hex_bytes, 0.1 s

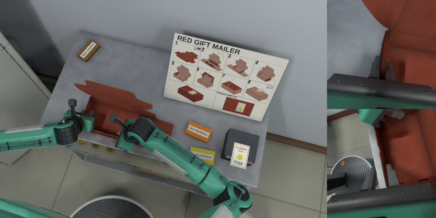R -167 1193 320, -49 87 12, 32 5 95, 26. L -298 1232 441, 18 74 65, 96 1 -27, 9. Base. Camera 1263, 1 94 35, 100 -1 0

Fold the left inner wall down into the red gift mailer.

7ED7FE7BE8358359B2C45800800800800800800FED800800800
